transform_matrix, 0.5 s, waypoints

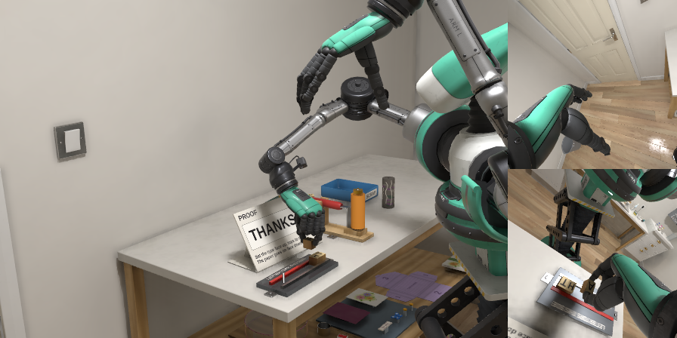R 409 -156 89, 0 -1 -100, -77 63 0, 12, tips 15 26 124, 15 62 125, 7 45 63, -10 42 56, -22 42 51. L 379 357 510, 1 0 -100, -100 0 -1, 96, tips 15 12 123, 21 -106 124, 4 -106 125, -13 -107 122, -28 -104 102. Base. Camera 479 1275 652, 4 -97 -25, -100 -3 -4
right matrix: -0.634 -0.773 -0.004 0.409 -0.773 0.634 -0.005 -0.156 0.006 0.000 -1.000 0.089; gripper: 0.012; thumb: 0.015 0.026 0.124; index: 0.015 0.062 0.125; middle: 0.007 0.045 0.063; ring: -0.010 0.042 0.056; little: -0.022 0.042 0.051
left matrix: -0.001 -1.000 0.006 0.379 -1.000 0.001 0.002 0.357 -0.002 -0.006 -1.000 0.510; gripper: 0.096; thumb: 0.015 0.012 0.123; index: 0.021 -0.106 0.124; middle: 0.004 -0.106 0.125; ring: -0.013 -0.107 0.122; little: -0.028 -0.104 0.102
base: 0.000 0.000 0.000

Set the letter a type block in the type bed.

right matrix: -0.633 -0.774 0.002 0.409 -0.774 0.633 0.000 -0.153 -0.001 -0.001 -1.000 0.066; gripper: 0.000; thumb: 0.017 0.043 0.120; index: 0.018 0.045 0.119; little: -0.021 0.041 0.052
left matrix: -0.001 -1.000 0.007 0.379 -1.000 0.001 0.002 0.356 -0.002 -0.007 -1.000 0.511
